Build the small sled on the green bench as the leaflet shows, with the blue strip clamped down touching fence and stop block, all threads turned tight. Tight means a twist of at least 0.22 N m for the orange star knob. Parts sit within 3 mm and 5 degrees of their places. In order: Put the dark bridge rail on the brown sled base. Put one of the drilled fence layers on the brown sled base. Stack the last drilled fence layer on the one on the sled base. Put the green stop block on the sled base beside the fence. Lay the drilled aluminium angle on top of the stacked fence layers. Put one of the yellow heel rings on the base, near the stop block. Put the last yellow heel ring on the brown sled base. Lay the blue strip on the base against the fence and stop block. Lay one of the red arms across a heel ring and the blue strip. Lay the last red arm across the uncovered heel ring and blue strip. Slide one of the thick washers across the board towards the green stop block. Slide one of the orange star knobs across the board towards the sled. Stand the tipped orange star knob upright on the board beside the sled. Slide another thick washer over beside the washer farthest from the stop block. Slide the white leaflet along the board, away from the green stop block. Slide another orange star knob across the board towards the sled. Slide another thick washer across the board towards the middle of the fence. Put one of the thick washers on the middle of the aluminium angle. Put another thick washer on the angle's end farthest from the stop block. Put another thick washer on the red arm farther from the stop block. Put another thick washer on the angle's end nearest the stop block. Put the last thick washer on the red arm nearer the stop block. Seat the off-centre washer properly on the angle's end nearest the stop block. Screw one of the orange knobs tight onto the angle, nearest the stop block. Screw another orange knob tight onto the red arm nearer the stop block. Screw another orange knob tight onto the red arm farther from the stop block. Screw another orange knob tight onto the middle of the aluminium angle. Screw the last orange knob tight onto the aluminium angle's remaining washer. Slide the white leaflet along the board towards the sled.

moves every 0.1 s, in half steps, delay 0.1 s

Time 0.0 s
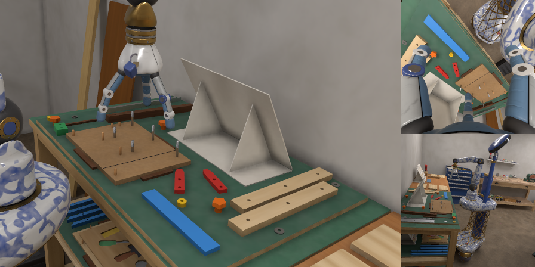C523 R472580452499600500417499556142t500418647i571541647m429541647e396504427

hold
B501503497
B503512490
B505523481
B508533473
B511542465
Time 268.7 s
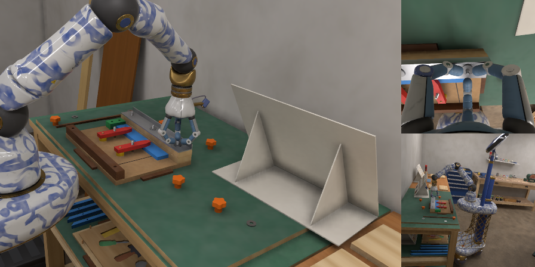C523 R492631528499600499510499400021t500481632i516509632m483508633e457529466

R500502500t500492502m496503500
Rt500493501
Ri502501500m499502500
Rt500496501
Rt500497502
hold
Rt500497503
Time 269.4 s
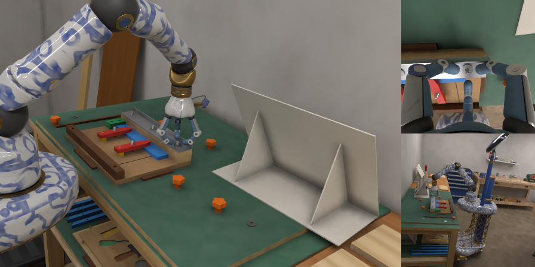C523 R492631528499600499510499400033t500474631i521512632m479512633e457529466

hold
R501492502t500495502i502501500m498501500
R501470502t500495502
R511458483t500498500
R531468450t500503499
R549486425
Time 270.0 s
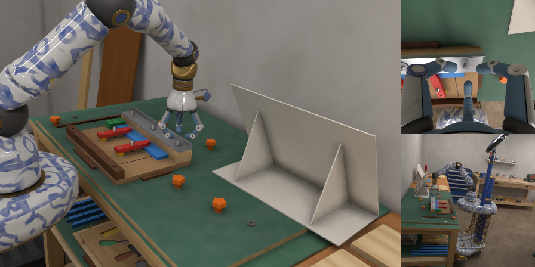C523 R493624526499600499510499400038t500470634i523512632m478513633e455527464

R556496414t500503499
R555498412
R557498411
R559500410
R557500411500500500500
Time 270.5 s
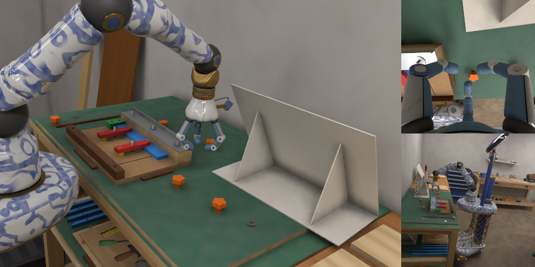C523 R509623503499600499510499400037t500473633i523513632m478513633e456527452

R556500414
R556500414
R556500414
R558500413
R557500411
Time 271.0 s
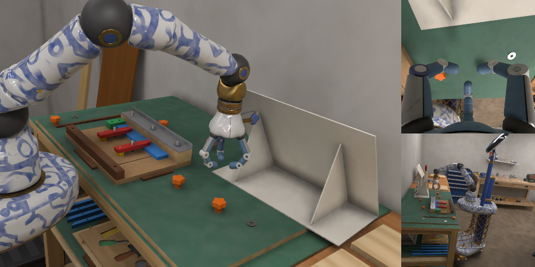C523 R524623479499600499510499400037t500473633i523513632m477513633e459532441

R557500411
R554502414
R553506419501500497500
R544514435
R523528464
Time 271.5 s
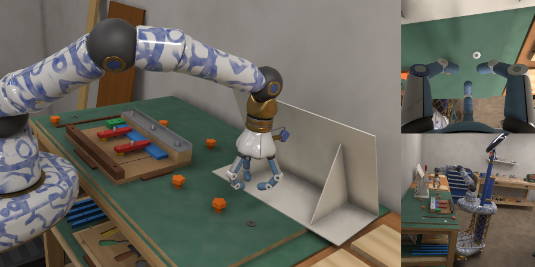C523 R538624459499600500510500400037t500473633i523513632m477513633e463541433

R509530488
hold
hold
hold
R498500501
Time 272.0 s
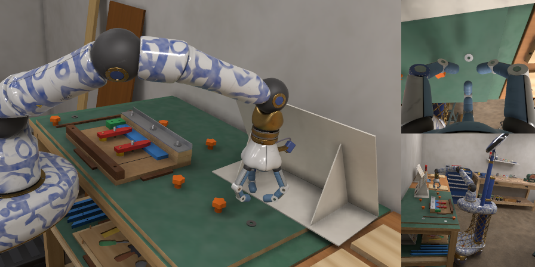C523 R541629454500600500510500400037t500473633i523513632m477513633e466545431

R500502500
R500518500
R500540500
R500556500
R499564498
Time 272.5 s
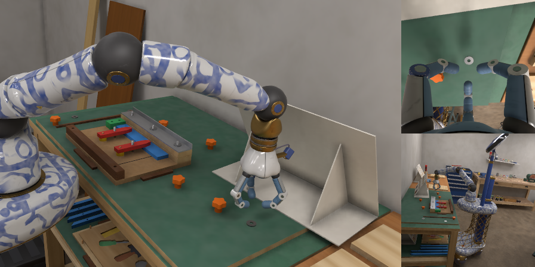C523 R541634454500600500510500400037t500473633i523513632m477513633e466547431

R499556498
R499544498500500500500
R500524500
hold
hold
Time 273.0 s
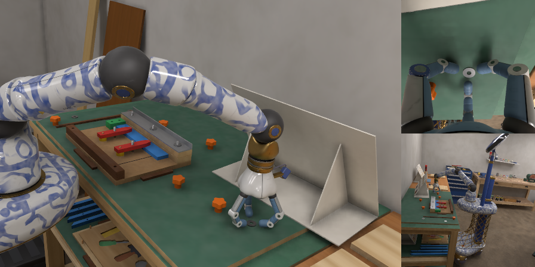C523 R541646453500600500510500400037t500473633i523513632m477513633e469553430

hold
R500500500
R500502500
R500504500
R500504500
R500504500
R500506500
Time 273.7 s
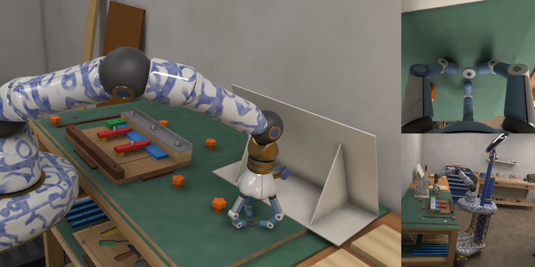C523 R541647453500600500510500400036t500474633i523513632m477513633e469553430

R500500500
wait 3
Rt500501501
hold
Rt500502500i498500500m502499500
R499500498t500505500i496498500m504498500
hold
Ri496498500m504498500
Rt500503500i496498500m504497500
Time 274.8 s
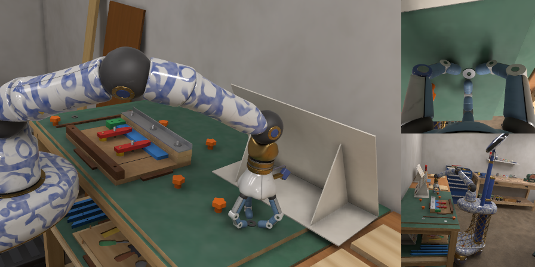C523 R541647453500600500510500400029t500478632i520511632m480512633e469553430

Rt500503500i496498500m504497500
Rt500503500i496498500m504497500
Rt500503500i496498500m504498500
Rt500504500i501500500m500501500
Rt500504500m499501500
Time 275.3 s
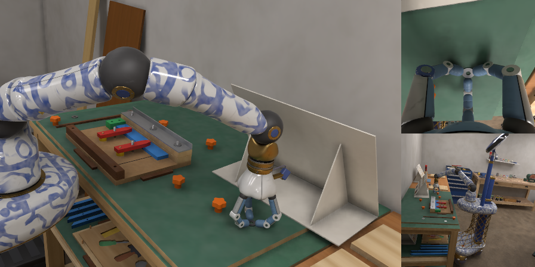C523 R541647453500600500510500400019t500482633i515509632m485508633e469553430

Rt500500499i497498498m503498498
R500502500t500501498i494497497m506496497
Rt500500498
Rt500502498i494497497m506498497
Rt500503498i493497497
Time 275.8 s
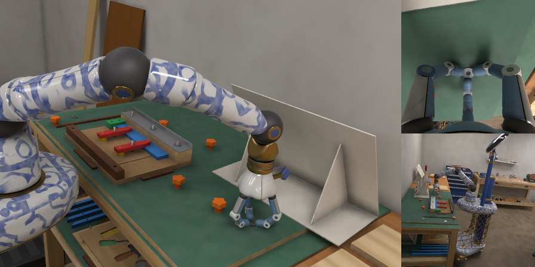C523 R541647453500600500510500400018t500483632i516508632m485507632e469553430

Rm507498496
Ri493497496
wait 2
R500474500
R500444500
R498414501
R497400503
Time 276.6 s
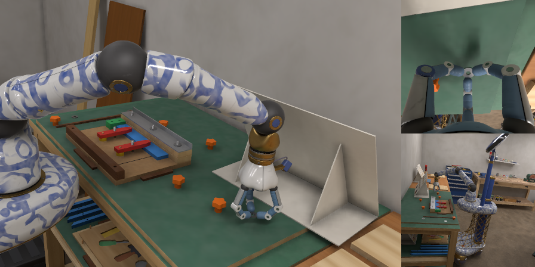C523 R541639453500600500510500400018t500483632i515508632m486508632e468550430

R484398514
R465408526
R439436544
R423470558
R415490565
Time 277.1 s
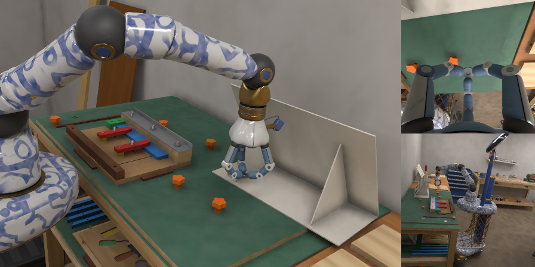C523 R532617460501600500510500400018t500483632i515508632m486508632e459536431

R412500568
R410504569
R412504568
R411504566
R410506567
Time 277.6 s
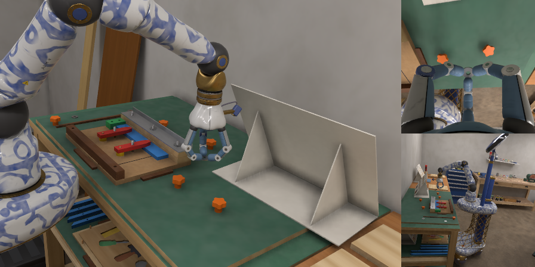C523 R508617478500600499510499400018t500483632i515508632m486508632e447522436

R410506569
R412504568e470476524
R414504568e477482519
R417504564e485490512
R430504553e491494510
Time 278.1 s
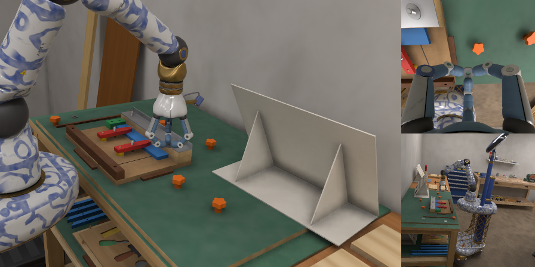C523 R485618496500600499510499400018t500483632i515508632m486508632e437515443

R450502538e491494512
R473500520e496496508
R492500507500500500500i493496496m506496497e501500502
hold
R500500500
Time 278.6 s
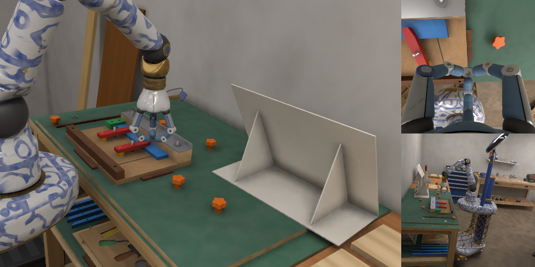C523 R475618503500600499510499400018t500483632i515508632m486508632e435513446

hold
B500506500
B500517500
B500529500
B501538500
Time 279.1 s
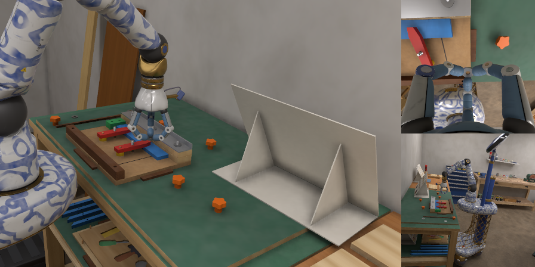C523 R472618506500600500510500400018t500483632i515508632m486507633e433513448

B501543500
Ri494495496m507497495 B500545500
B500544500
B500539500
B501531500
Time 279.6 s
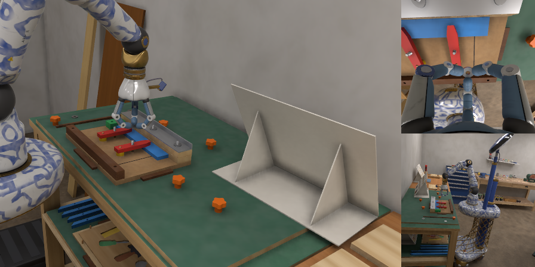C523 R458618525500600499510499400018t500482632i515507632m486507632e420513466

B500520499
hold
hold
hold
hold
